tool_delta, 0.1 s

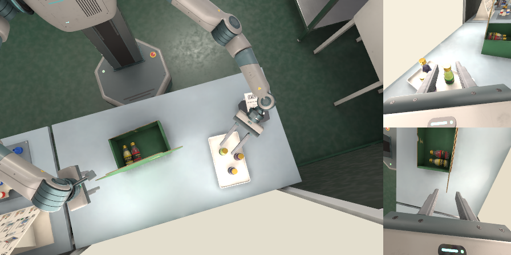R -371 874 -73, -2 100 5, 37 5 -93, 50. L 160 1017 63, -57 42 -71, -78 -1 63, 51. Base. Camera 1132, 0 99 15, 100 0 0

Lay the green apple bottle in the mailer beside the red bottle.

R499500500500500500500 L494500521500500500500 B500500500
